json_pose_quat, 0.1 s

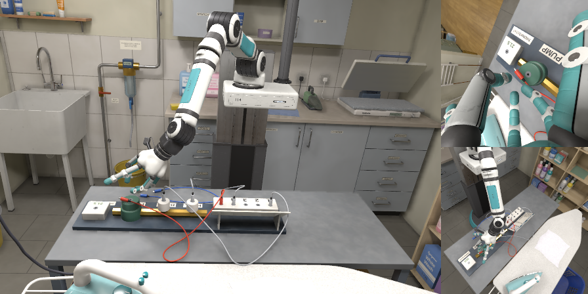R 599 -421 149, -1 -63 -77, 39 71 -58, 26, tips 0 -21 147, 113 -37 129, 12 17 147, -13 17 147, -113 -36 129. Base. Camera 1527 -186 706, -91 5 -40, 3 100 6
{"arm": {"position": [0.599, -0.421, 0.149], "rotation": [0.065, 0.190, 0.922, -0.330], "gripper": 0.026, "thumb": [0.000, -0.021, 0.147], "index": [0.113, -0.037, 0.129], "middle": [0.012, 0.017, 0.147], "ring": [-0.013, 0.017, 0.147], "little": [-0.113, -0.036, 0.129]}, "base": [0.000, 0.000, 0.000]}

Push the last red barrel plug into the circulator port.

{"arm": {"position": [0.601, -0.421, 0.143], "rotation": [0.011, 0.154, 0.919, -0.364], "index": [0.112, -0.037, 0.130], "little": [-0.113, -0.037, 0.130]}}
